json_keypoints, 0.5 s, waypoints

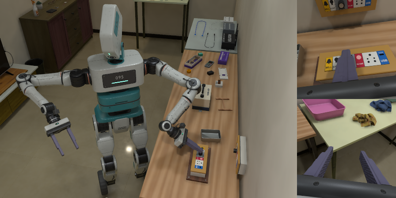R 474 -349 236, 79 29 -54, 35 -94 0, 70. L 553 369 90, 41 71 -57, 87 -49 2, 0. Base. Camera 1629 -242 1339, -78 22 -59, 28 96 -2
{"right": {"points": [379.3, -383.9, 300.2, 458.5, -306.8, 235.5, 489.8, -391.1, 235.7]}, "left": {"points": [503.8, 284.0, 158.3, 562.2, 364.5, 90.4, 544.8, 374.3, 90.0]}, "base": [0.0, 0.0, 0.000]}

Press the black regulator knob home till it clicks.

{"right": {"points": [381.1, -382.9, 299.4, 460.1, -305.8, 234.3, 491.4, -390.1, 234.5]}, "left": {"points": [504.9, 281.1, 150.6, 571.0, 359.2, 85.6, 540.6, 376.4, 84.7]}, "base": [0.0, -0.2, -0.001]}
